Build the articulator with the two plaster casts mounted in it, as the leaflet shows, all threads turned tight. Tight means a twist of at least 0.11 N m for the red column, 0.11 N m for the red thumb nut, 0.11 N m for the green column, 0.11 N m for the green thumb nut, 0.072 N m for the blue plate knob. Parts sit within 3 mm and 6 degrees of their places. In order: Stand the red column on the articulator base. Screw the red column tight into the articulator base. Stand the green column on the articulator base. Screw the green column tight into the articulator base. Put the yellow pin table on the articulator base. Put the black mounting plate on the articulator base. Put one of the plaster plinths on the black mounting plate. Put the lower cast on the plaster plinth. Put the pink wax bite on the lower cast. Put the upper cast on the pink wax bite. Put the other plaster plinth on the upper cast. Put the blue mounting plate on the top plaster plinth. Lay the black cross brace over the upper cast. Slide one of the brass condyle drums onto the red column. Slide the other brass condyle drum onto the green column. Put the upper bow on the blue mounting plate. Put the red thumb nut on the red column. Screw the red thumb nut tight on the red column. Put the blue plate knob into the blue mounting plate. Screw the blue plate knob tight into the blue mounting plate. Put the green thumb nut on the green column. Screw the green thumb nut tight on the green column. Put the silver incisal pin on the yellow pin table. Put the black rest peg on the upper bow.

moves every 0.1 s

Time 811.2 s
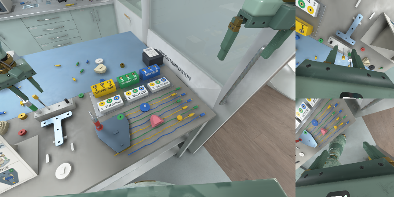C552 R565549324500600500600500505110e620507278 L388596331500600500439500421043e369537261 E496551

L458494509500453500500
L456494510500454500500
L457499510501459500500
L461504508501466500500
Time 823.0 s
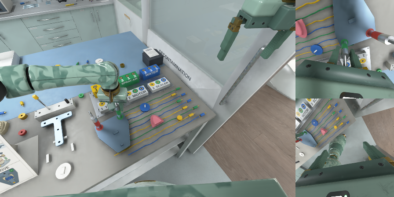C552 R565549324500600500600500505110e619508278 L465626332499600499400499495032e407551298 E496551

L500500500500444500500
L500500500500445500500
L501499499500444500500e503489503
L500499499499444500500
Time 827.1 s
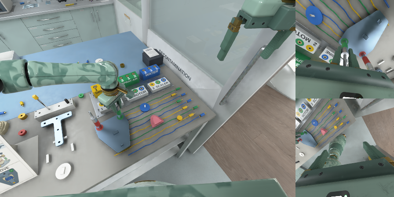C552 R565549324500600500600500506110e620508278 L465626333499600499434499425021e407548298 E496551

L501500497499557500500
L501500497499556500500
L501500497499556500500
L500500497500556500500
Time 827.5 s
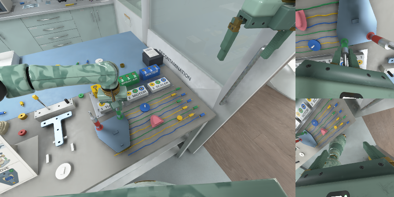C552 R565549324500600500600500505110e620508278 L465626333499600500400499501021e407552297 E496551

L500500497500556500500
L500500497500556500500e498504498
L500500497500556500500
L500500497500556500500
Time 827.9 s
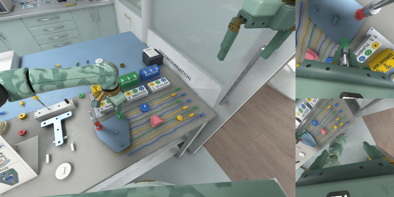C552 R565549324500600500600500505110e619508278 L466626333499600501435499576021e406554296 E496551

L499501497500553500500
L499500497500533500500
hold
hold
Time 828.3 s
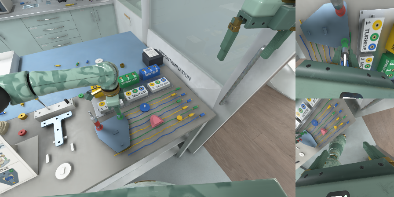C552 R565549324500600500600500505110e619508278 L466626333500600501480499598021e405557295 E496551

hold
L499500497500500500511
hold
hold
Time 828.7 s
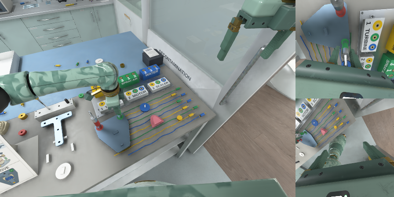C552 R565549324500600500600500505110e619508278 L465626332500600501481499598032e405557295 E496551

L500500500
L501500501500487500500
L501500501500464500500
L500499500500449501500
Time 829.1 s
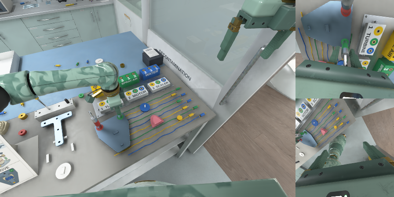C552 R565549324500600500600500505110e619508278 L466626333500600501456499590032e406556296 E496551

L499499500500445501500
L500499500500443500500
L500500499500444500500
L500499500500445500500e503489504
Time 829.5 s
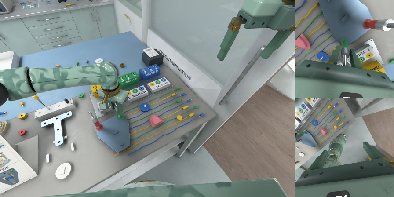C552 R565549324500600500600500505110e619508278 L465626333499600500404499526032e406553297 E496551

L500500500500444500500
L500499500500444500500
L500499499500444500500
L500499499500444500500
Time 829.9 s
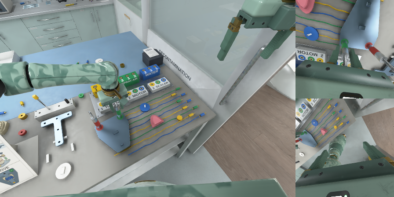C552 R565549324500600500600500505110e619508278 L465626333500600499417499445032e407549298 E496551

L500500499499444500500
L500499500499444500500
L500500500500444501500e502488502
L500500500500445501500
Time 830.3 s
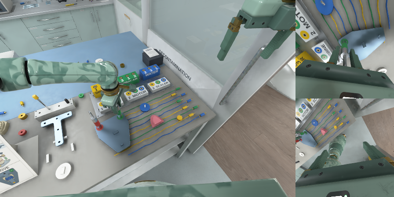C552 R565549324500600500600500505110e620508278 L465626333500600499488499401032e408545299 E496551

L501499500500445500500
L501499500500444500500
L500499499500443500500
L500499500500443500500e502488501
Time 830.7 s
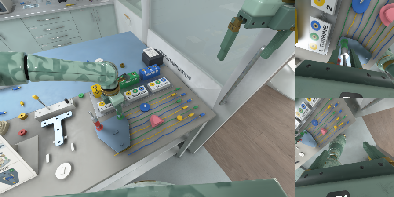C552 R565549324500600500600500505110e620508278 L466626333501600499568499426032e409541300 E496551

L500500500500445499500
L500499500500445499500
L500499499500444500500e507488503
L500499500499444500500
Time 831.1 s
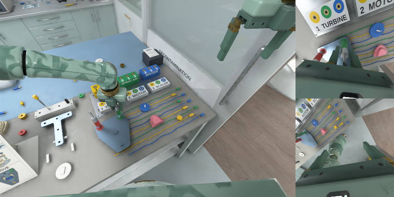C552 R565549324500600500600500506110e620508278 L466626333501600500600499502032e411536301 E496551

L500500500500444500500
L500500499500457500500
L500499499500480500500
L500499500500495500500
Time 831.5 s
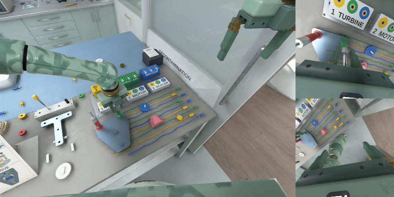C552 R565549324500600500600500505110e619508278 L466626333501600501581499559032e413532301 E496551

hold
hold
L500500499500501500484
hold
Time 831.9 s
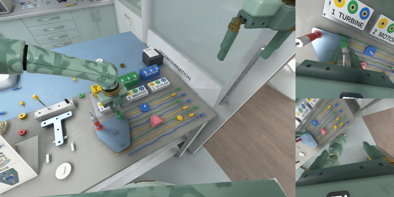C552 R565549324500600500600500505110e619508278 L466626333501600501581499559031e413532301 E496551

hold
hold
L501499500500512499500
L501499500500535499493e496506499
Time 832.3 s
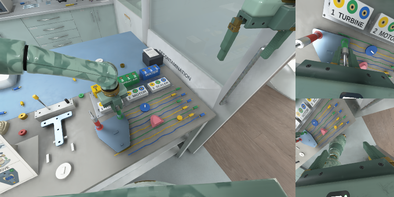C552 R565549324500600500600500505110e620508278 L465626333501600500585499553022e413533301 E496551

L501500500501551499500
L501500500501555499500
L501500500500557499500
L501500500500557499500
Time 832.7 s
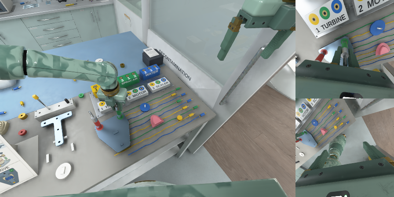C552 R565549324500600500600500505110e620508278 L466626333501600500597499475021e411537301 E496551

L501500499500556499500
L501500499500556499500
L501500499500556499500e497508498
L501500499500556500500
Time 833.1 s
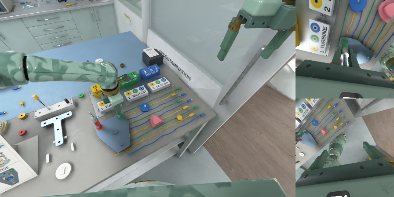C552 R565549324500600500600500505110e620508278 L465626333501600499544499410021e409542300 E496551

L501500499499556500500
L501500499499556500500
L500500499500557500500
L500500499499556500500
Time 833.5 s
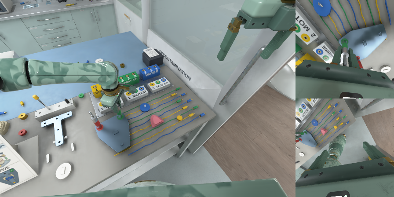C552 R565550324500600500600500506110e620508278 L465627333500600499461499408021e408547299 E496551

L500500499499556500500
L500500499500556500500
L500500499500556500500
L500500499500556500500e499506499
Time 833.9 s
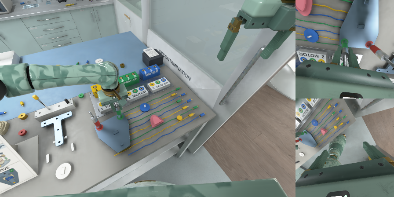C552 R565550324500600500600500505110e620508278 L465627333499600499405499469021e407551298 E496551

L500500499500556500504
L500500499500556500500
L500500499500557500500
L500500499500556500500
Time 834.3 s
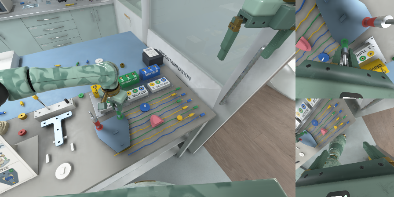C552 R565549324500600500600500505110e619507278 L466626333499600500414499552021e406554297 E496551

L500500499500556500500
L500500499500556500500
L500500499500544500500
L500500499500520500500
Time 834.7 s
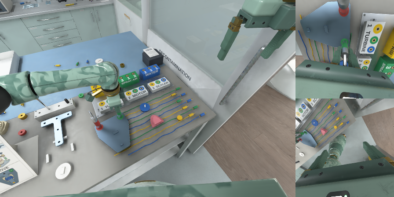C552 R565549324500600500600500505110e619507278 L466626333499600501476499597021e406557296 E496551

hold
hold
L499500499501500500511
hold
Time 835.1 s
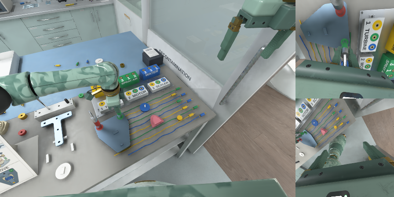C552 R565549324500600500600500505110e619507278 L466626333499600501480499598023e406558295 E496551

hold
hold
L500500500500496500500
L501500500500476500500e501493502
